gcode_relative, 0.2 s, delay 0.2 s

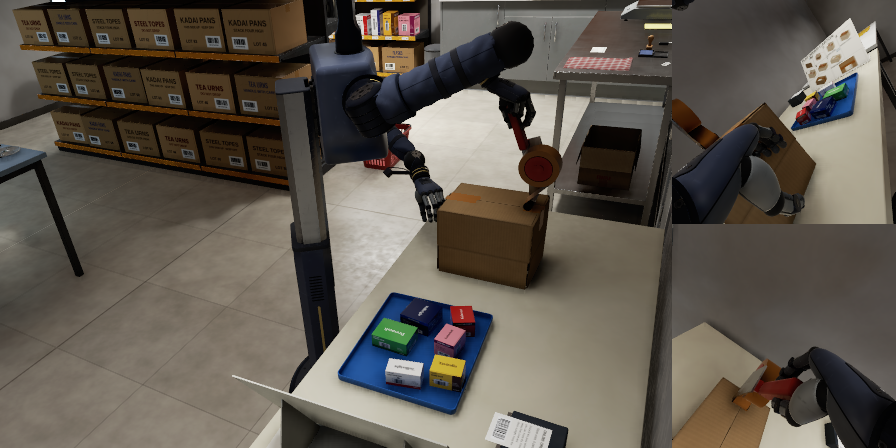R 481 -88 1225, 11 -7 -99, 81 -57 13, 17, tips 15 32 124, 23 63 125, 7 64 124, -10 43 56, -22 41 51. L 269 52 886, 4 -47 -88, -8 88 -47, 70, tips 15 -4 124, 21 -90 125, 4 -89 125, -13 -90 122, -28 -91 108. Base. Camera -112 -1493 1786, 5 87 -49, 99 -10 -9

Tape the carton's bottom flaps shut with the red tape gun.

T1 G91 G1 X-18.4 Y12.7 Z0.0 A0.0 B0.0 C0.0 S1.6
T2 G91 G1 X0.0 Y0.0 Z0.0 A0.0 B0.0 C0.0 S69.8
